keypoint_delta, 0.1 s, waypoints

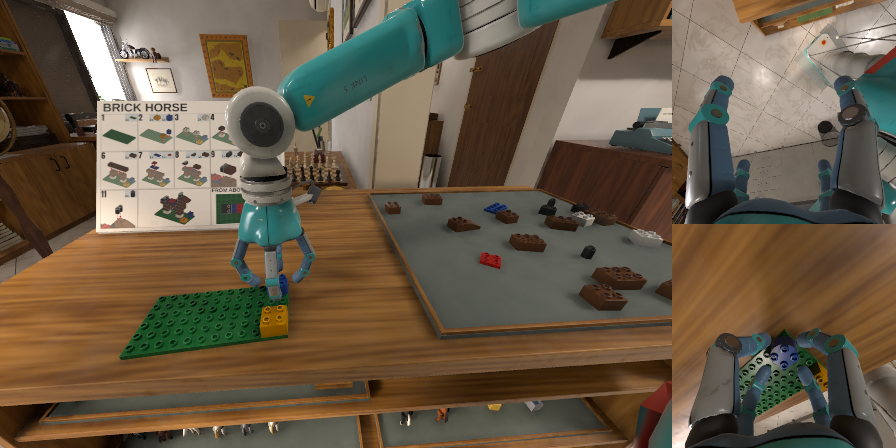R -88 237 282, -2 100 -1, 16 -1 -99, 47, tips 0 -28 123, 28 0 123, 0 32 123, -31 0 123. L -399 -207 -93, 1 100 0, 82 0 58, 126, tips 0 73 123, 73 0 123, 0 -73 123, -73 0 123. Base. Head -35 28. Camera 1100, 0 46 89, 100 0 0

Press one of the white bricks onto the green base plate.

R510470500501500496499500504t500500500i500500500m500497500r503500500 L500500500500501500500500500 B499500501 E505500
